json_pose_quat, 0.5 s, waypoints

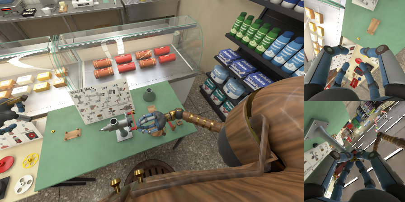R 399 -47 189, 0 100 0, 1 0 100, 17, tips 0 -19 179, 19 0 179, 0 18 178, -19 2 179. L 564 518 384, 37 21 -91, -35 -87 -34, 56, tips 0 38 179, 38 0 179, 0 -38 179, -38 0 179. Base. Camera 101 -23 902, 53 -19 -82, -34 -94 0
{"right": {"position": [0.399, -0.047, 0.189], "rotation": [0.004, -0.005, -0.708, -0.706], "gripper": 0.017, "thumb": [0.000, -0.019, 0.179], "index": [0.019, 0.000, 0.179], "middle": [0.000, 0.018, 0.178], "ring": [-0.019, 0.002, 0.179]}, "left": {"position": [0.564, 0.518, 0.384], "rotation": [0.145, -0.954, 0.206, -0.160], "gripper": 0.056, "thumb": [0.000, 0.038, 0.179], "index": [0.038, 0.000, 0.179], "middle": [0.000, -0.038, 0.179], "ring": [-0.038, 0.000, 0.179]}, "base": [0.000, 0.000, 0.000]}

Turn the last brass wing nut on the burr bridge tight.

{"right": {"position": [0.400, -0.047, 0.189], "rotation": [0.363, -0.362, -0.610, -0.604], "thumb": [0.000, -0.018, 0.179], "ring": [-0.018, -0.002, 0.178]}, "left": {"rotation": [0.144, -0.955, 0.206, -0.160]}}
